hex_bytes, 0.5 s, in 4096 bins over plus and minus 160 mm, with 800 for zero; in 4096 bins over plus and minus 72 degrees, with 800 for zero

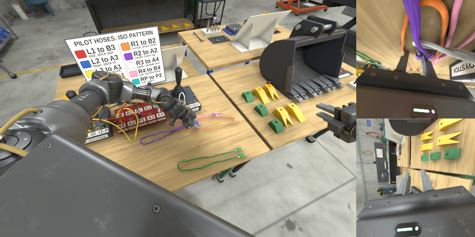R 521 386 327, 4 44 90, 42 81 -41, 27. L 111 676 462, 62 79 3, -6 0 100, 34. Base. Head 25 53. Camera 692, 0 80 60, 100 0 0

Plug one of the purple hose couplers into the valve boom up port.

800800800800800800C078207F47D97FF7FC803D43800800800800800
